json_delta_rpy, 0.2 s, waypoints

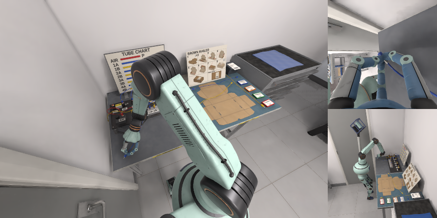R 277 327 51, -51 54 -67, 46 -48 -74, 0, tips 0 -4 140, 10 2 143, -10 2 143. Base. Head -20 53. Camera 39 185 709, 56 -21 -80, -34 -94 0

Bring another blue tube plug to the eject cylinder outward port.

{"arm": {"position": {"x": 24.7, "y": -19.7, "z": 60.0}, "rotation": {"roll": -5.1, "pitch": -4.8, "yaw": 5.8}, "grip": 0.18, "thumb": {"thumb_x": 0.0, "thumb_y": 16.8, "thumb_z": -12.7}, "index": {"index_x": -32.0, "index_y": -14.7, "index_z": -29.0}, "middle": {"middle_x": 31.8, "middle_y": -14.7, "middle_z": -29.1}}, "base": {"forward": -0.1, "left": 0.2, "turn_left": 0.0}, "head": {"pan": 0.4, "tilt": 0.0}}
